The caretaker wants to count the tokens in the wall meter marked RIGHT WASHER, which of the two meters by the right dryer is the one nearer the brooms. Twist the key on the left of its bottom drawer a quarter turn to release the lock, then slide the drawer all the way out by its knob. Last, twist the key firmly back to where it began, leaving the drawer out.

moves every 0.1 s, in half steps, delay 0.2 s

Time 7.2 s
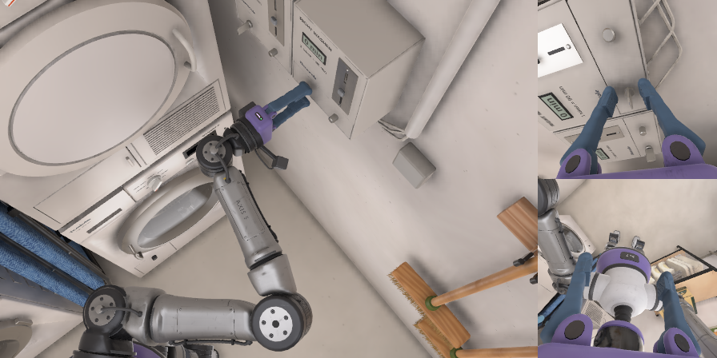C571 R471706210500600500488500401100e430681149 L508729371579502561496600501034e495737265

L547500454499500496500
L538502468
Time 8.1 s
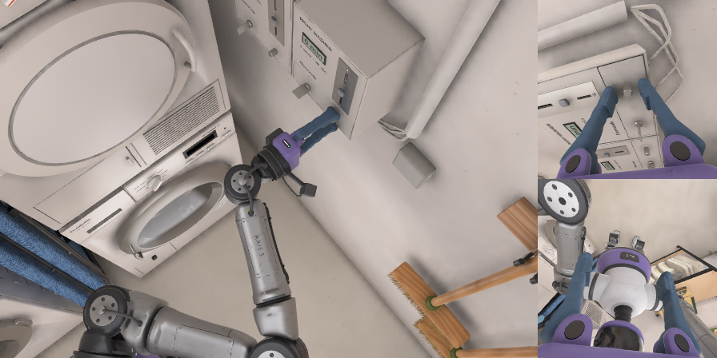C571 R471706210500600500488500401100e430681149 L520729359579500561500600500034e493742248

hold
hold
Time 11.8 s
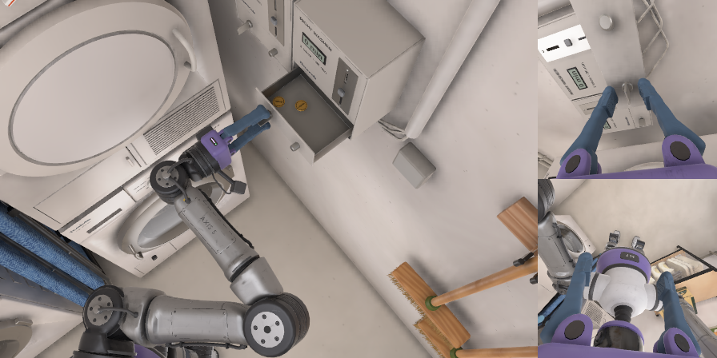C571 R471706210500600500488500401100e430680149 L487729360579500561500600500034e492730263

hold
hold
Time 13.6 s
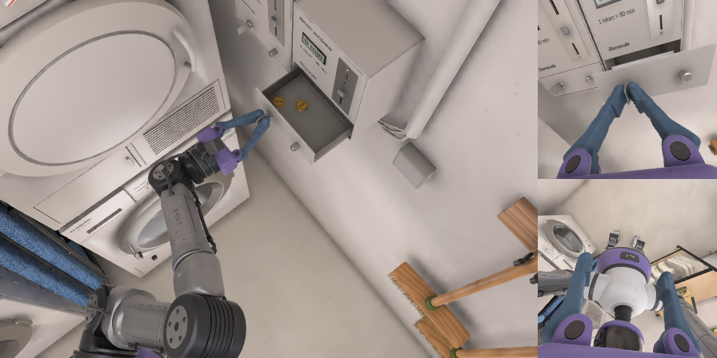C571 R472706211500600500488500401100e430680149 L487729360579500561561497421002e467694258

hold
L496496498497500497540
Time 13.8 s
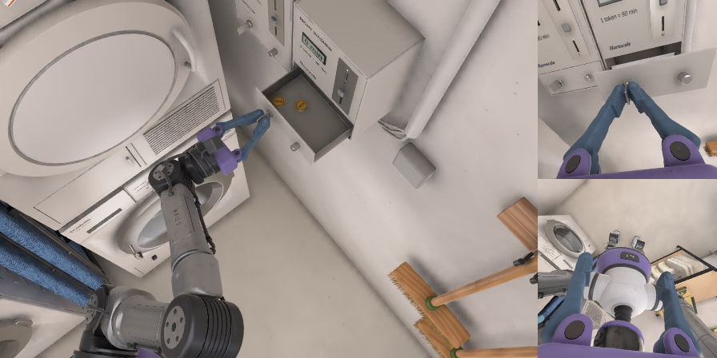C571 R472706210500600500488500401100e430680149 L487729360579500562562495421003e466693258

L496496498497500497540
L496496498499500499540
L499502499499500501538
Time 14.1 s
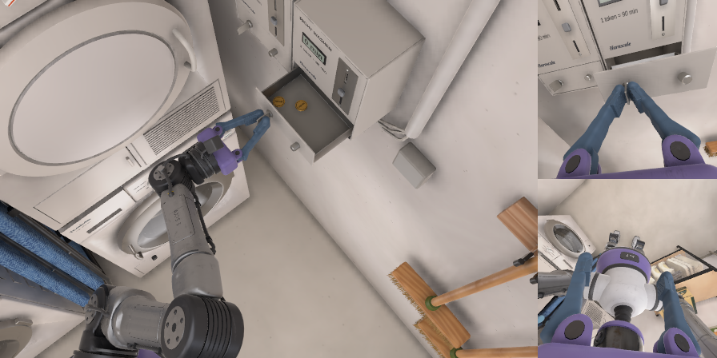C571 R472706211500600500488500401100e430680149 L487729360579500562562495421003e466693258

hold
hold
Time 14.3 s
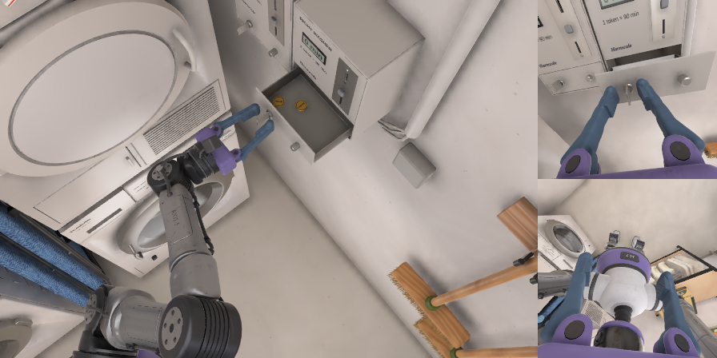C571 R471705210500600500488500401100e430680149 L487728360579500562562494421044e466693258

L497500497
L484490488
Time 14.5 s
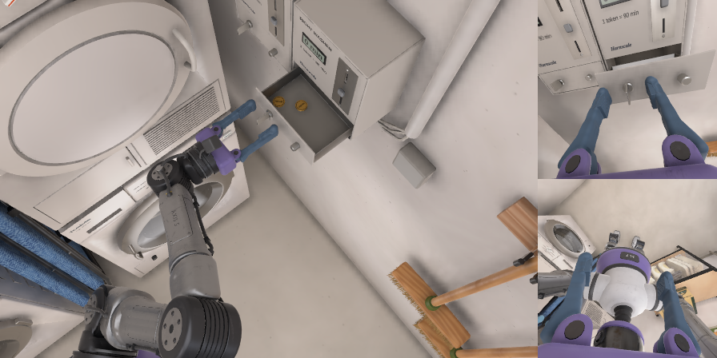C571 R471706210500600500488500401100e430680149 L487729360579500562562494421055e466693258

L470480476e471484478
L455470463
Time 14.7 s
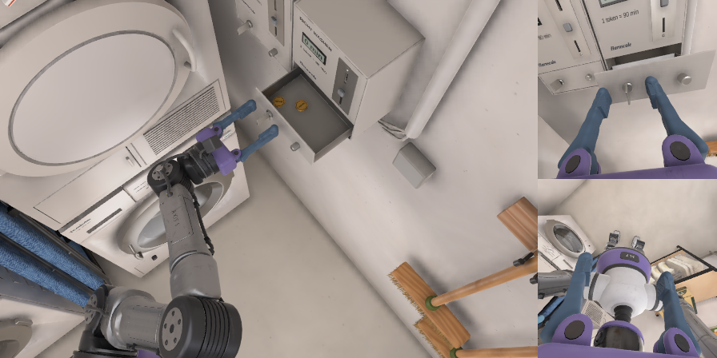C571 R471706210500600500488500401100e430680149 L487729360579500562562494421055e465693258

L447462457
L452464463
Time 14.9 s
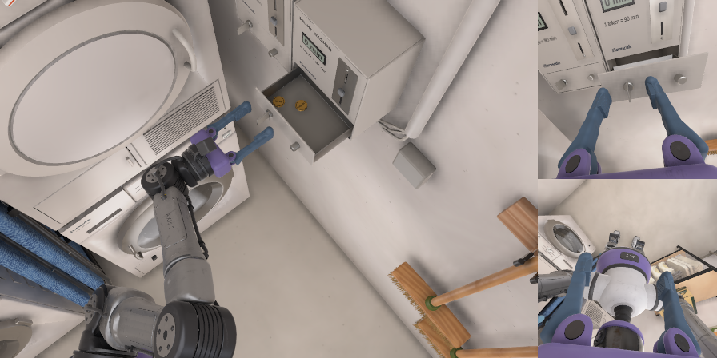C571 R472706210500600500488500401100e430680149 L484727358579500562562494421055e463691255

L467472476e481498471
L485486489e499506487
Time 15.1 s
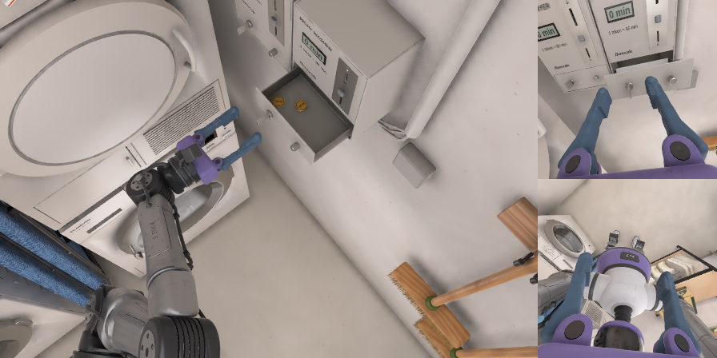C571 R471706210500600500488500401100e430680149 L478722353579500562562494421055e458689250

hold
hold
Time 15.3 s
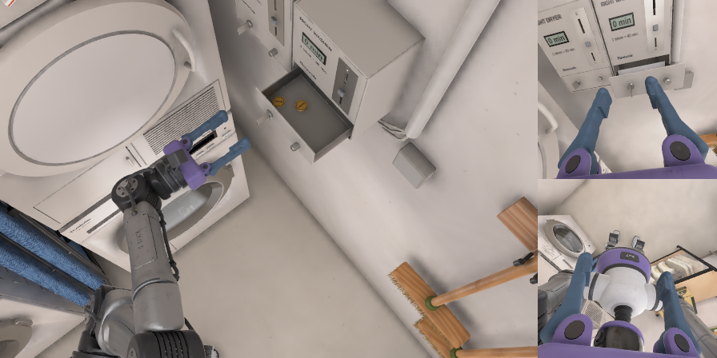C571 R471705210500600500488500401100e430680149 L473719350579500562562494421055e455688246

L500500500
hold
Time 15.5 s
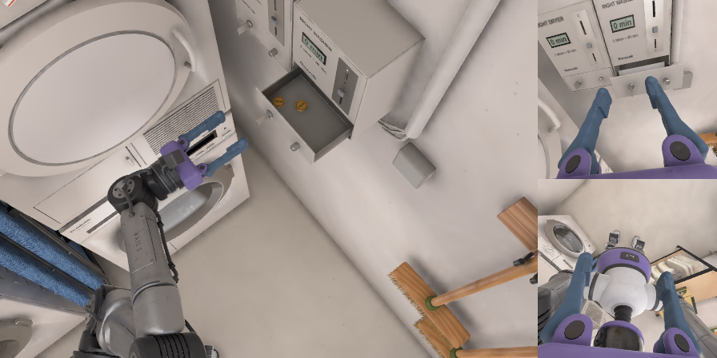C571 R472706210500600500488500401100e430680149 L473719349579500562562494421055e455689245

hold
hold
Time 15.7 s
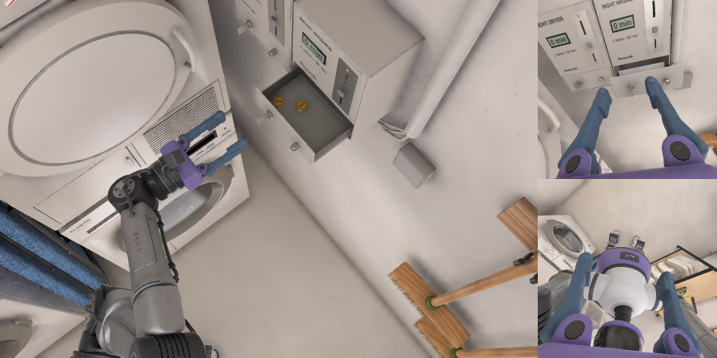C571 R471705210500600500488500401100e430680149 L473719349579500562562494421055e455689245

L500500500
hold
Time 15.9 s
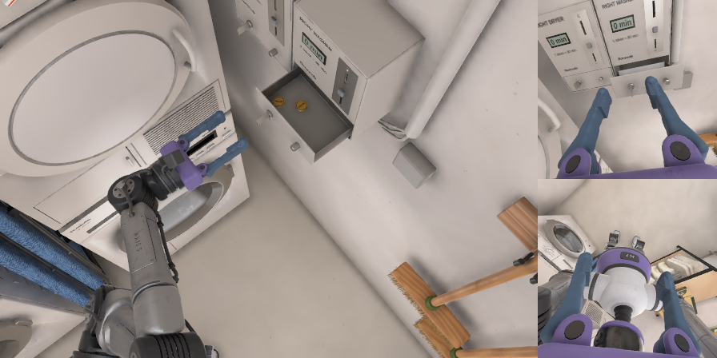C571 R471706210500600500488500401100e430680149 L473719349579500562562494421055e455689245

hold
hold
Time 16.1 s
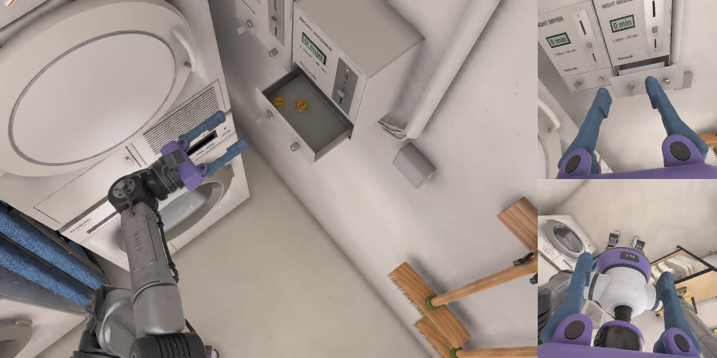C571 R471706210500600500488500401100e430680149 L473719349579500562562494421055e455689245

hold
hold
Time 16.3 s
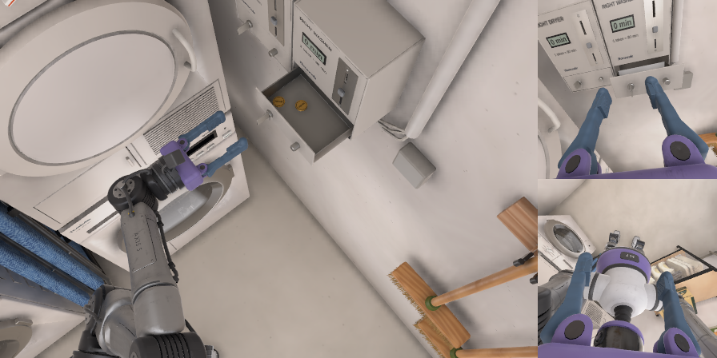C571 R471706210500600500488500401100e430680149 L473719349579500562562494421055e455689245

hold
hold
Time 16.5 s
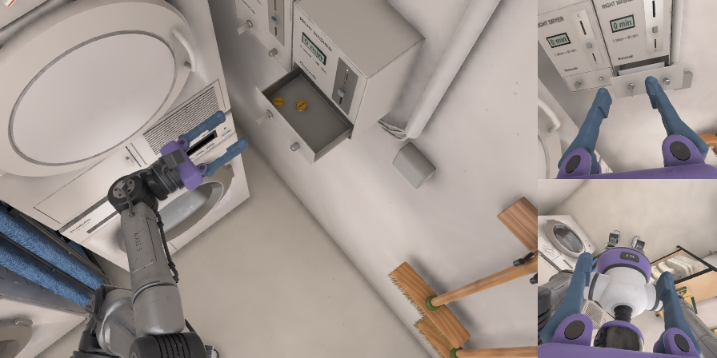C571 R471706210500600500488500401100e430680149 L473719349579500562562494421055e455689245

done
